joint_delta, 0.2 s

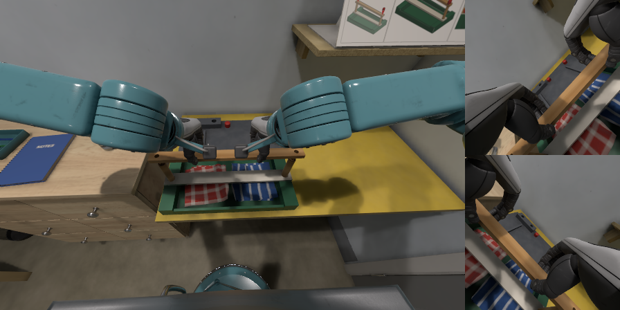R joints 109 33 -89 136 60 -94 96, 433 -78 166, 0 0 -100, 100 10 0, 22, tips 15 28 124, 20 66 125, 4 65 125. L joints 117 34 -97 136 63 -86 99, 434 82 166, 0 0 -100, -99 10 0, 22, tips 16 -27 124, 21 -65 126, 4 -64 126. Torso joints 212. Base. Head -2 52. Camera 184 -3 478, 62 -2 -79, -4 -100 0

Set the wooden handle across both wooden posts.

R488500489502481504503485t501525492i500483494m500492497 L492498486502482506508485t502474491i499518494m500509497 E500499
